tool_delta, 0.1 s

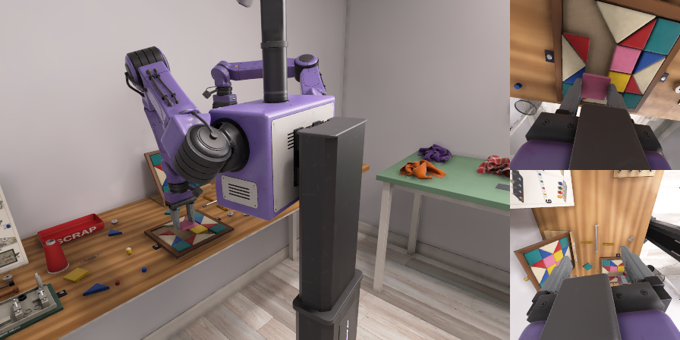R -133 244 1319, 0 100 0, 80 0 -60, 94. L -271 512 954, 0 100 0, 72 0 70, 48. Base. Camera 577, -2 33 94, 100 5 0

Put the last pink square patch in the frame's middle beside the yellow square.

R500500500 L500502501499501501492 B500500500
